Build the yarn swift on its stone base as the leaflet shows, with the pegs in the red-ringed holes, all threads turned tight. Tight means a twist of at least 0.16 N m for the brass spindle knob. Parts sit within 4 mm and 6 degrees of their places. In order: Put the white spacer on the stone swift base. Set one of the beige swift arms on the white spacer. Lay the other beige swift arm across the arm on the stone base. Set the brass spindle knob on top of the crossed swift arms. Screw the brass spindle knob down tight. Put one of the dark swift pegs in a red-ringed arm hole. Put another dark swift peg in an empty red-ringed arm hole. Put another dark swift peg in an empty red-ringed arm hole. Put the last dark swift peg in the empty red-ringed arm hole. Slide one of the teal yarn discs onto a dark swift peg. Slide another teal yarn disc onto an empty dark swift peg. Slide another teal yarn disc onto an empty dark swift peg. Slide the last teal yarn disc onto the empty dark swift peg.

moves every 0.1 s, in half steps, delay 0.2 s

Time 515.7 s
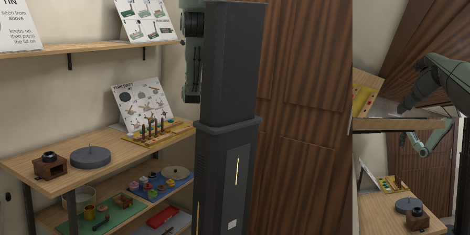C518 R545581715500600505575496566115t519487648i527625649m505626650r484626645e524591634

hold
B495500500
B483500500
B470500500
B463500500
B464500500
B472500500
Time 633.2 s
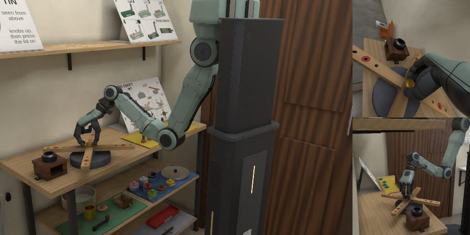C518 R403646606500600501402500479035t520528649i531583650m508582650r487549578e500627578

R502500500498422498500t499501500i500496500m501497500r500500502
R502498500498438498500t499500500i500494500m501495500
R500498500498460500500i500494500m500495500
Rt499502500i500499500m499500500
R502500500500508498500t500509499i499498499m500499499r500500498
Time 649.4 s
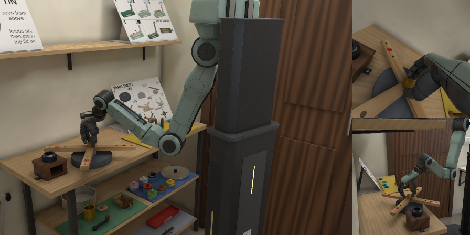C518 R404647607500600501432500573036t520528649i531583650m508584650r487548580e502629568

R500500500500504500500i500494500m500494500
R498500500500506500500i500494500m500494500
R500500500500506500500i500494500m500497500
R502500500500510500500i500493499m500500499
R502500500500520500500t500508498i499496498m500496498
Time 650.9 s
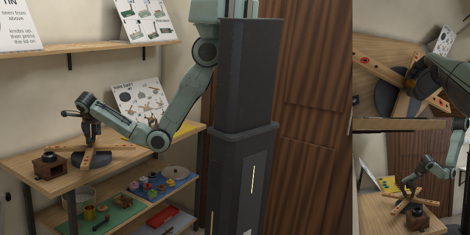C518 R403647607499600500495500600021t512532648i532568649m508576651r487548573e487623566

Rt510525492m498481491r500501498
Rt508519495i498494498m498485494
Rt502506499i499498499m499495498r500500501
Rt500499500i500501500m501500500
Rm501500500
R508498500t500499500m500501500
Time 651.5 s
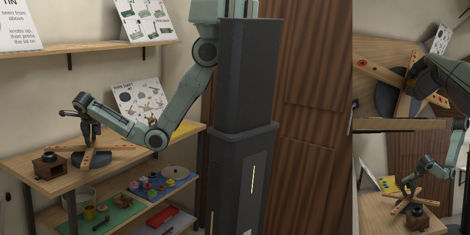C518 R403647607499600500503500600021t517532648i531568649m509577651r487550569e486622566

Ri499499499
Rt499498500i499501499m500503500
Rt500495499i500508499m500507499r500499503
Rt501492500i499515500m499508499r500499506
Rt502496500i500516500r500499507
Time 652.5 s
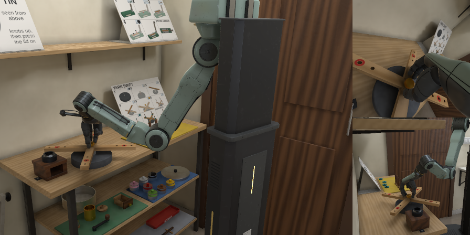C518 R404647607500600500504500600042t519525649i531587650m508586650r487548579e486622566

hold
R500498500
R500494500
R500486500
R500476500
R500468500
R500472500
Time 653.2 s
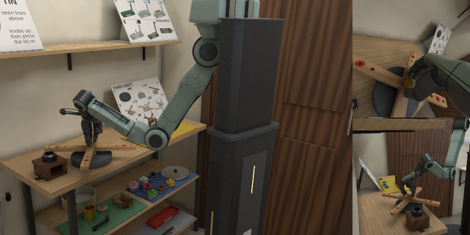C518 R404644607500600500503500600040t519526649i531586650m508585649r487548579e486622566

R500482500
hold
hold
hold
Rt500499500i500502500
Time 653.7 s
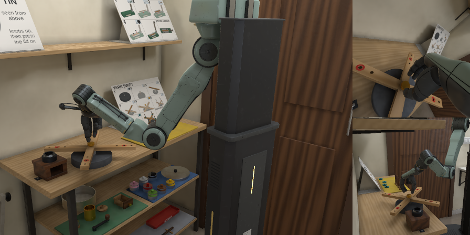C518 R404639607500600500503500600040t519526649i531586650m508585649r487548579e484621567

Rt500491502i498512503m499491496
Rt500477502i496524502m498472473
Rt500469500i491531499m499471455
Rt501472497i492524496m501482455
Rt500482496i493515496m501494473
Ri497506498m501497489
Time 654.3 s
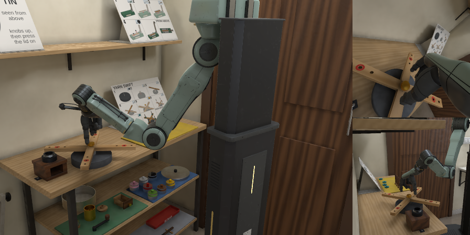C518 R404639607500600500503500600067t519499650i524616651m507555612r487548579e484621567

Rt500497499m500499493
Rt500499500m500500495
Rt500506501i500499500
R506498506500498498500t500510501i500496501
R513498513502496496500t500513501i500493501
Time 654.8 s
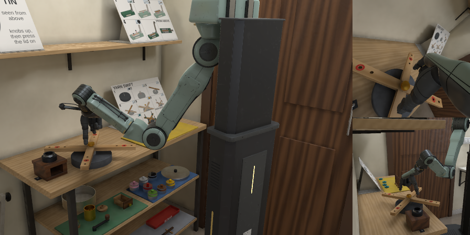C518 R404639607500600500503500600082t519487647i520625648m508552591r487548579e484621567

R527496525504490492500t500512500i500491501
R542496538505484488500t500511500i500490500
R552496550507478486500t500510500i500490500
R559494557509474484500t500510500i500490500
R563494559511472479500t500511500i500490500
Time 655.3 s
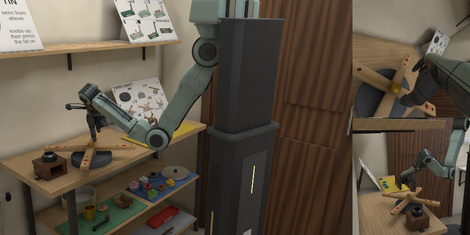C518 R412638614507600504493497600057t520506648i520612650m508552590r487548579e487623568

R560496555513470479500t500511500i500490500
R556498552511472479500t500511500i500490500
R554500550511472479500t500509500i500489500
R550502548511472479500t500508500i500489500
R548502544511472479500t500508500i500489500
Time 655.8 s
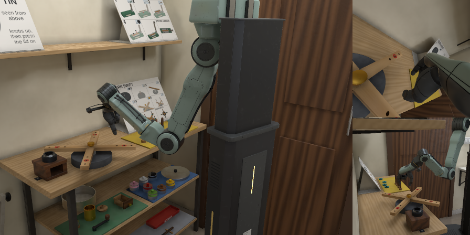C518 R429637631523596518465491593032t519522648i520595650m508552590r487548579e499628571

R546502540511472481500t500507500i501489500
R542504538511472481500t500502499i500496499m500500499
R546506540511472479500t500498500i499500500
R550508544511472479500t500500501i500499500
R552512546511472481500t500503500i500496500
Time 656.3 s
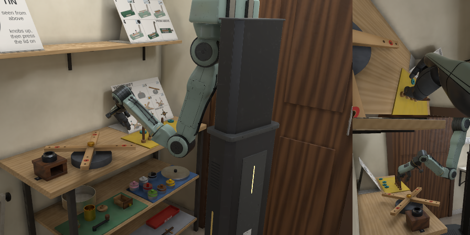C518 R441637642532589533441491581016t519532648i520581650m508552590r487548579e511631570

R552518546511472481500t501515497i502485497m500500497r500501497
R542524534509474484500t500502500i500500501m500500501r500500501
R525528519507478486500t500502500i500499500m500500501r500500501
R510524508508486490500t500494501i499506501
R502518502506492494500
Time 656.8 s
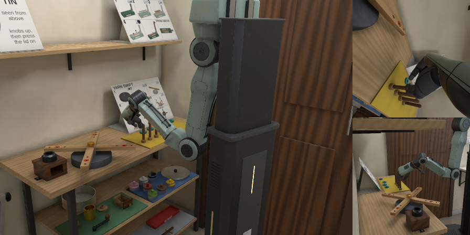C518 R454641655536578551421497561004t520539647i521574649m508552588r487549578e523633567

R500510500502494496500
hold
hold
R502504504
R506508510
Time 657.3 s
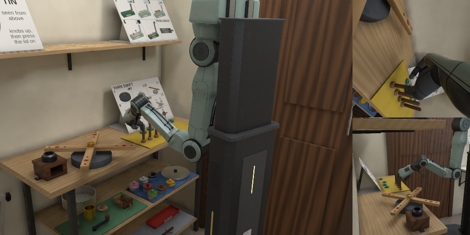C518 R456645656537574556416500554013t520533648i521579650m508552589r487549580e526634565

R511514516
R513520521
R515524521
R513522519
R509514516
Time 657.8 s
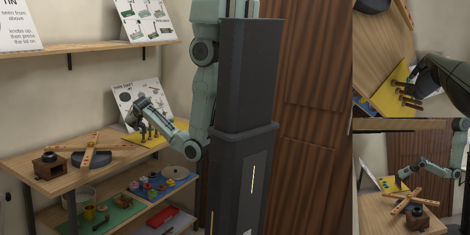C518 R458649660537574556416500554013t520533648i520579650m508552589r487549580e527634565

R506510510
hold
hold
hold
Rt500503500i500498500
Rt500504501i500497501
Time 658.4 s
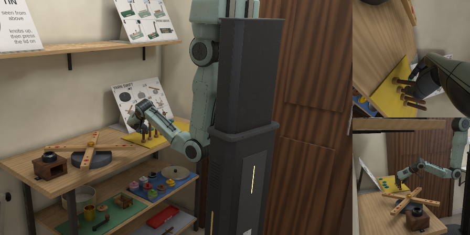C518 R460652663536574556416500554013t520533648i520579650m508552589r487549580e528634564

hold
Rt500504500i501495500
Rt500505500i501493500
Rt500505500i501494500
Rt499504500i500494500
Rt500501499i500498499
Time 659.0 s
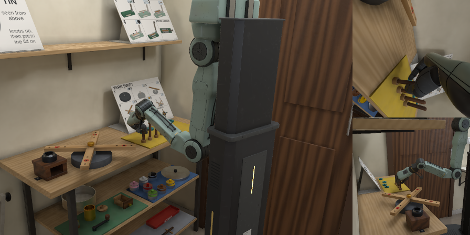C518 R460652663536574556416500554004t520539649i521573650m508552589r487549580e528634564

Rt501508497i501491497m500500499r500500499
Rt502515495i503485495m500500496r500500496
Rt502520494i503481493
Rm500500496r500500496
Rm500500496r500500497
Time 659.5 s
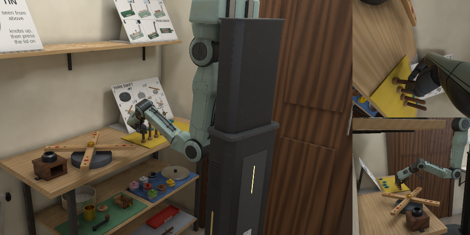C518 R460652663536574556416500554000t520542648i522569650m508552588r487549578e528634564

Rm500500496r500500497
Rm500500496r500500497
Rm500500496r500501497
hold
R500494500m500500497r500501497
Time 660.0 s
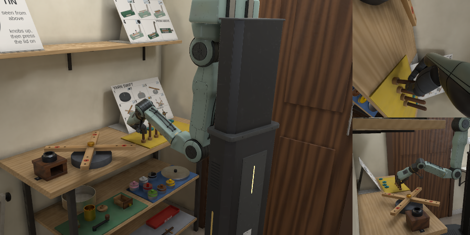C518 R460652663536574556416500554000t520542648i521569650m508552582r487549573e528634564

R500486500
R500474500m500501498r500501498
R500462500500498500500
R498456498500494500500m500501499r499502499
R490454492500486500500
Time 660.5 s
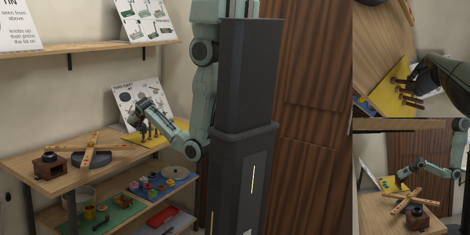C518 R460649663536574556416500554000t520542649i521569650m508553577r487550568e528634565

R471458479500482500500
R444464460500480500500
R424470447500478500500
R415474444500478500500
R415476444498476500500
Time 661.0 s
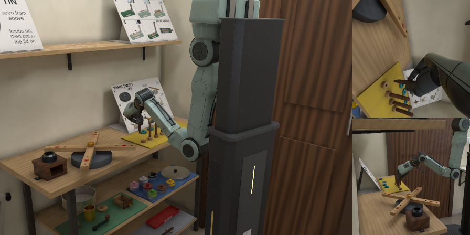C518 R453637658528574561409500542000t520542648i521569650m508554576r486552567e524634567

R415478444498474500500
R415478444500474500500
R413478442500474500500
R413482442498476502500
R413484442498476502500
